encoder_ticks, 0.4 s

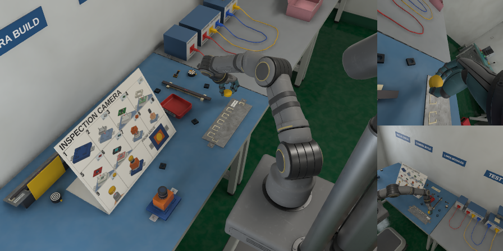R joints 50 60 29 71 111 -71 -58, 442 -370 68, 1 -1 -100, -51 -86 0, 29, tips 12 17 104, 19 58 105, 4 59 105. Torso joints 576. Base. Camera 15 658 1092, 34 -57 -75, -86 -51 0
2622,2727,2379,2861,3313,1243,1384,29,12,17,104,19,58,105,4,59,105,576,0,0,2048

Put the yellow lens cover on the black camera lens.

2546,2584,2439,3117,3368,1196,1590,14,14,37,99,18,45,101,3,51,102,576,0,0,2048
